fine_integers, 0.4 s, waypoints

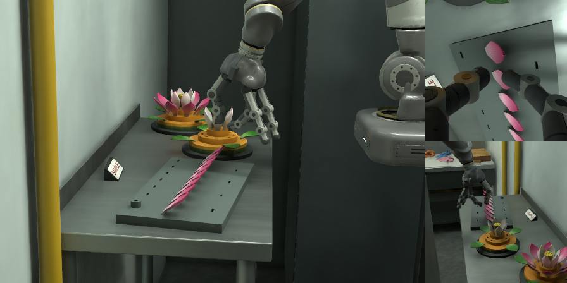R 498 13 141, 28 -16 -95, -83 45 -32, 13, tips 0 -19 176, 30 124 157, 0 17 178, -30 126 156. Base. Camera 497 1747 527, 2 -97 -25, -100 -3 2
49784,1307,14116,-15034,25333,-4200,1296,0,-1933,17602,3034,12418,15713,0,1693,17817,-3034,12558,15617,0,0,0

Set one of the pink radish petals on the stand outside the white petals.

49597,5803,11370,-17755,22181,-4716,1301,0,-1915,17602,3034,12364,15765,0,1616,17861,-3034,12485,15707,1,0,-5
